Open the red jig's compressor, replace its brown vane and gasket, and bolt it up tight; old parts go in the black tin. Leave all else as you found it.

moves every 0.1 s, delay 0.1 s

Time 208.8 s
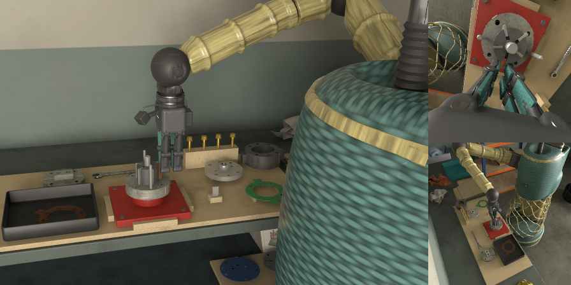C523 R476636529500600500470500595006e580540579

hold
hold
hold
R500494499
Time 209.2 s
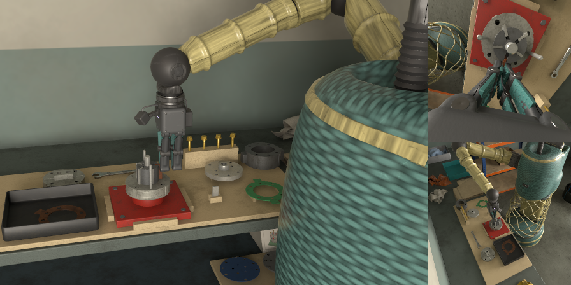C523 R476636529500600500470500595003e580540579

R500486499
R500477499e507494498
R498470499
R487465497501500501500
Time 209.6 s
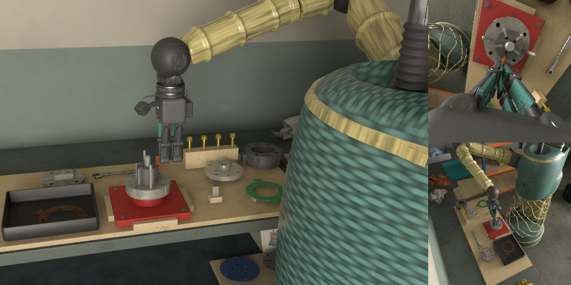C523 R476629529500600500470500595003e582538578

R473465492504500501500
R459475488509500502500
R449487486513501503500
R445495485515501504500
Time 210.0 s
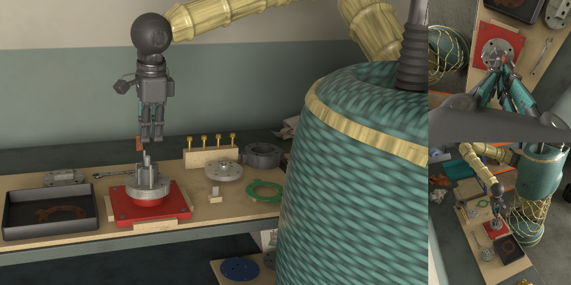C523 R463616525498600509471491595003e573529572

R445499485514501505500
R446504485514500505500
R446508485515500505500e442494465
R448517486515500505500
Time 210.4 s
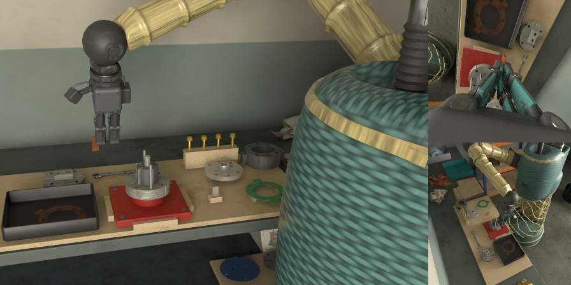C523 R439616518492595529473470591003e548522557

R453527488515500505500
R463539490510500504500
R473547492
R484550496
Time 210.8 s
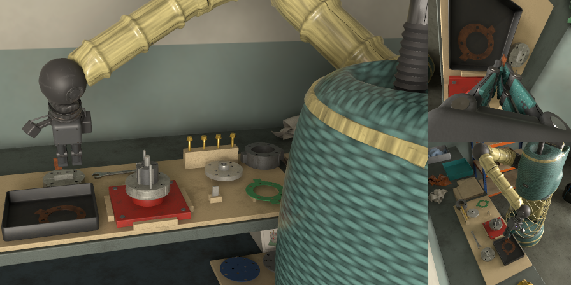C523 R420630512487588545475453585003e525525542

R492548499
R497538499
R500528500
R501518500
